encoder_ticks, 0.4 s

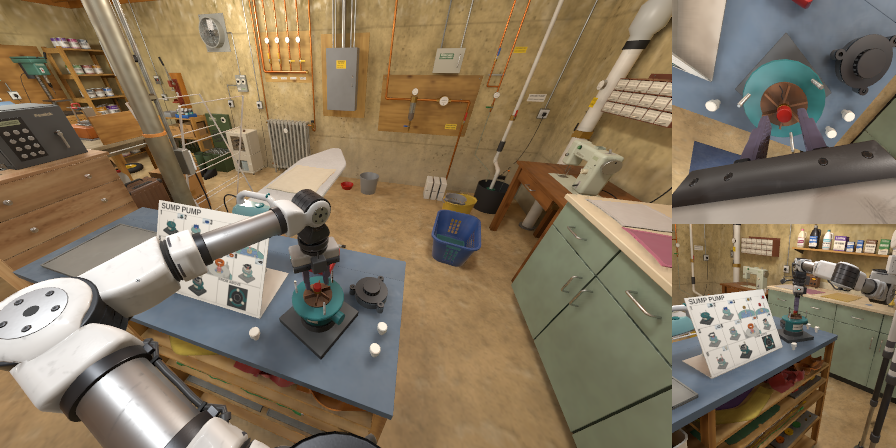R joints -68 103 83 119 75 89 -72, 651 47 168, 0 -1 -100, 35 -94 1, 38. Torso joints 669. Base. Camera 258 0 628, 82 -1 -57, -1 -100 0
1273,3218,2991,3408,2904,3065,1225,38,669,0,0,2048

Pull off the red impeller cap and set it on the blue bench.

1273,3206,3014,3417,2927,3050,1220,0,670,0,0,2048
